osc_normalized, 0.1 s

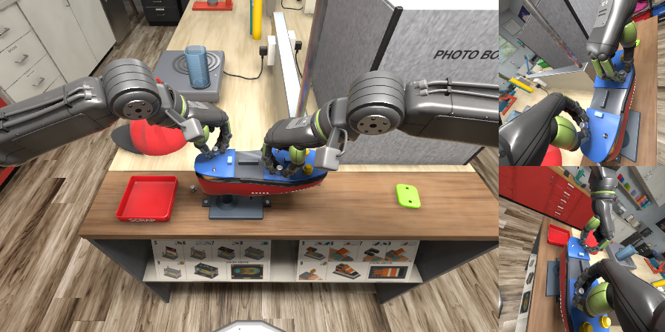R 414 -63 1005, 2 2 -100, 54 84 3, 11, tips 15 34 124, 25 59 126, 6 59 125, -9 41 58, -21 40 53. L 466 74 1006, 2 -2 -100, -73 68 -3, 11, tips 15 -34 124, 24 -60 125, 6 -60 126, -10 -41 58, -21 -40 53. Base. Head 0 50. Camera 99 0 1391, 64 0 -77, 0 -100 0

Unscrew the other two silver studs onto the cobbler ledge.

[0.000, 0.000, 0.000, -0.003, 0.000, 0.227, 1.00, 0.000, 0.000, 0.000, 0.000, 0.000, 0.000, 0.000, 0.000, 0.000, 0.000, 0.000, 0.000, 0.000, 0.000, 0.000, -0.001, -0.004, 0.000, 0.000, 0.000, 0.225, 1.00, 0.000, 0.000, 0.000, 0.000, 0.000, 0.000, 0.000, 0.000, 0.000, 0.000, 0.000, 0.000, 0.000, 0.000, 0.000, 0.000, 0.000, 0.000, 0.000, 0.000]
